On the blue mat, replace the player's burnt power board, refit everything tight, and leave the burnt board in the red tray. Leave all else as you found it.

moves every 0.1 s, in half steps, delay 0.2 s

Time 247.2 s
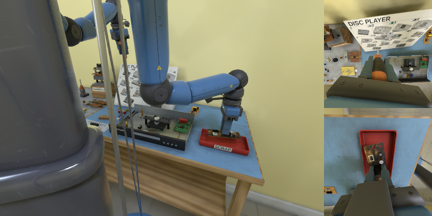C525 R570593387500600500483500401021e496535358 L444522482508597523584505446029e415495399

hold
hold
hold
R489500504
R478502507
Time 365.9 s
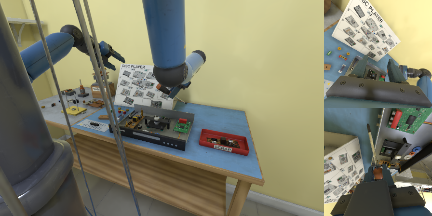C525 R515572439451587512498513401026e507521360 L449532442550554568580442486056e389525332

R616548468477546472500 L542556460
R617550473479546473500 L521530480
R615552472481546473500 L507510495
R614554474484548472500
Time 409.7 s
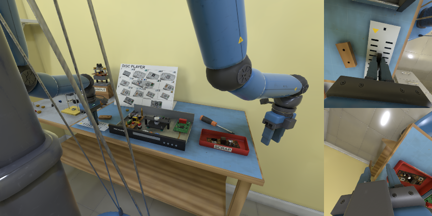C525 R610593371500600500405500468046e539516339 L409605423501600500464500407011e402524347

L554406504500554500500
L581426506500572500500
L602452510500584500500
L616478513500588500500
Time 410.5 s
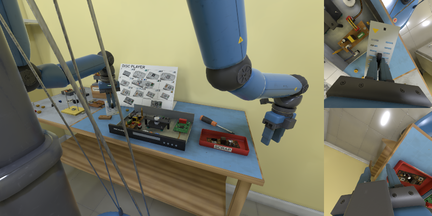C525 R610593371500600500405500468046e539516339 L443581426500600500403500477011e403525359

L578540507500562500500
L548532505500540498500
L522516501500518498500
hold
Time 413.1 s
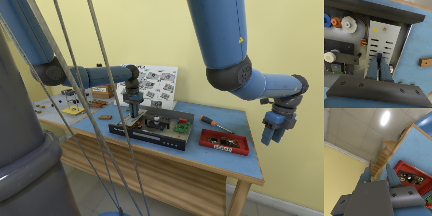C525 R610593371500600500405500468046e539516339 L464596428500600500406500534011e412524369

hold
hold
L500494500
L498484500
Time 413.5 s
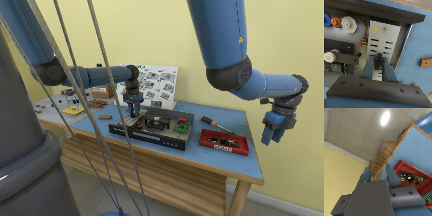C525 R610593371500600500405500468046e539516339 L464596428500600500406500534026e412524369

L488470508503492497500
L473456521506480493500
L454456541510464492500
L437470562512448490500
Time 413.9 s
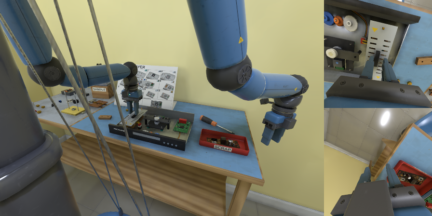C525 R610593371500600500405500468046e539516339 L461590430503600502404502527026e409524367

L431494581510440490500
L433518590503442495500
L440534593498448500500
L446544595494452501500
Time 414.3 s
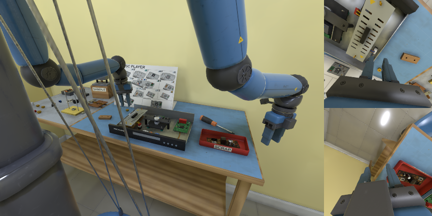C525 R610593371500600500405500468046e539516339 L448587444506599510401507491026e407524366

L448544589491456502500
L449540581489462504500
L455530566489470504500
L465520548491478504500
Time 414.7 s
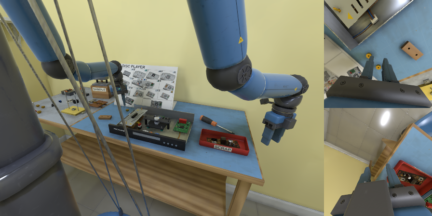C525 R610593371500600500405500468046e539516339 L436596463503600506410505457026e411522382

L480510526495486503500
L492502510
L498500502500498500500
hold
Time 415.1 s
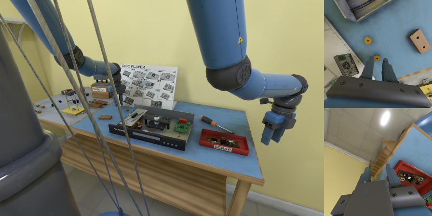C525 R610593371500600500405500468046e539516339 L430600472500600500417500444026e412516398

hold
hold
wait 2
L502508500500500500504
L504518501
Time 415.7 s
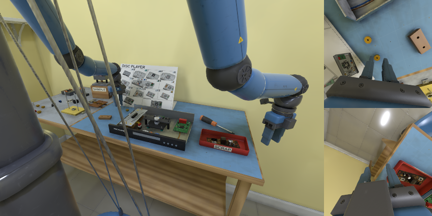C525 R610593371500600500405500468046e539516339 L430601472501600500417500444026e412516398

L502526502
L501530504
L502524502
L500514500
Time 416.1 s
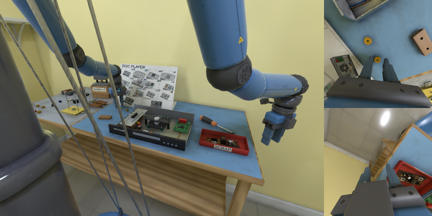C525 R610593371500600500405500468046e539516339 L430604472500600500417500444030e413514401

hold
hold
L500500498
hold
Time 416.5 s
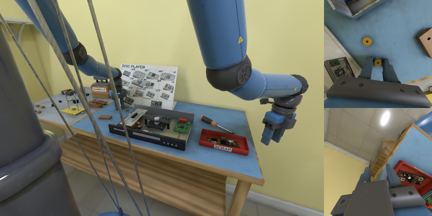C525 R610593371500600500405500468046e539516339 L430608473500600500417500444030e414513403

L500500500500500500485
hold
hold
hold
hold
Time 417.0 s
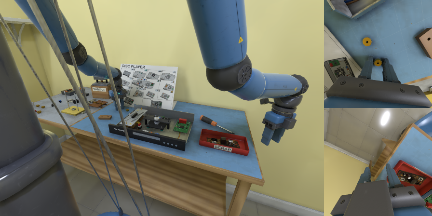C525 R610593371500600500405500468046e539516339 L430608473500600500417500444030e414513403

hold
L500498500
L500486498500498500495
L505472495500492500500
L521454488500474500500
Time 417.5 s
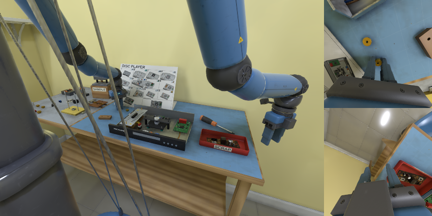C525 R610593371500600500405500468046e539516339 L430608473500600500417500444019e414513403

L538442478500452500500
L555444465500434500500
L565452457500422500500
L572460454498416500500
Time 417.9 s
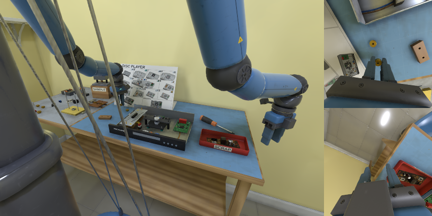C525 R610593371500600500405500468046e539516339 L435599470500600501430501429019e414516396

L574466455498416500500
L574470455500418500500
L572478454500418500500
L570488454498418500500
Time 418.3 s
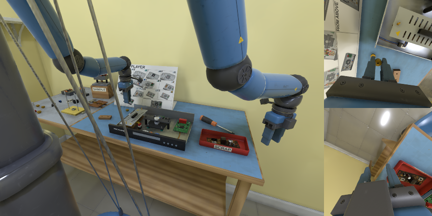C525 R610593371500600500405500468046e539516339 L450589461500600500484500401019e417519389

L569498458498420498500
L555512465500434498500
L538522476500450500500
L519516488500472500500
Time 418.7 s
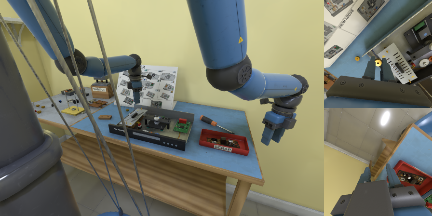C525 R610593371500600500405500468046e539516339 L466586451500600500543500410019e421519386

L505504497
hold
hold
hold
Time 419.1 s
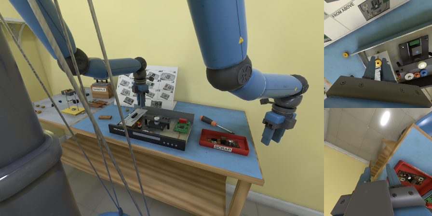C525 R610593371500600500405500468046e539516339 L471590448500600500563500422019e423519385

hold
hold
hold
L500514500
L502528500
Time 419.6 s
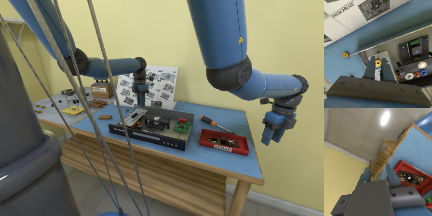C525 R610593371500600500405500468046e539516339 L471590448500600500563500422019e423519385

L500528500
L500520500
L500510500
hold
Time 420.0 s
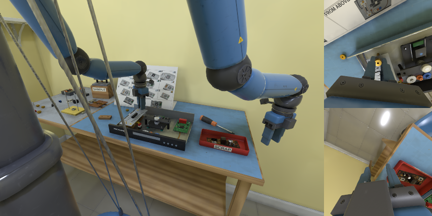C525 R610593371500600500405500468046e539516339 L471595448500600500563500422019e423519386

hold
L500502500500520500500
L500502500500544500500
L500502500500574500500
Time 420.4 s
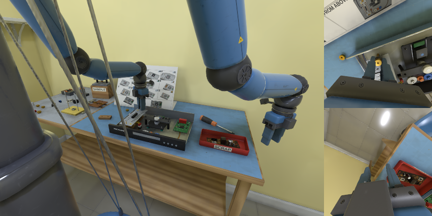C525 R610593371500600500405500468046e539516339 L471595448500600500558500419019e424518386

L500502500500600500500
L500502500500614500500
L500502498500616500500
L500502498500616500500
